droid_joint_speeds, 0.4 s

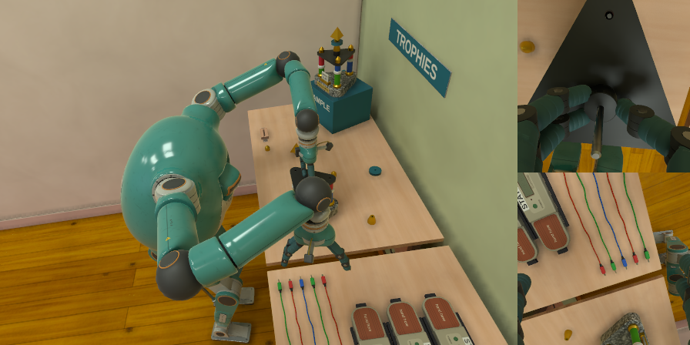R joints 113 99 -73 105 -70 101 42, 433 -382 307, 0 1 -100, -99 14 0, 126, tips 0 -75 146, 12 74 147, -12 74 147. L joints 123 50 -88 109 -75 79 5, 426 42 194, 0 1 -100, 19 -98 -1, 20, tips 0 18 145, 12 -19 147, -12 -19 146. Torso joints 427. Base. Camera 422 -884 1056, -14 74 -66, 99 8 -11

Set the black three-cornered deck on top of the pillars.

[0.00, 0.00, 0.00, 0.00, 0.00, 0.00, 0.00, 0.00, 0.000, 0.000, 0.000, 0.000, 0.000, 0.000, 0.000, 0.000, 0.000, -0.05, -0.02, -0.03, 0.01, -0.07, -0.04, 0.02, 0.96, 0.000, 0.000, 0.000, 0.000, 0.000, 0.000, 0.000, 0.000, 0.000, 0.000, 0.000, 0.000, 0.000]
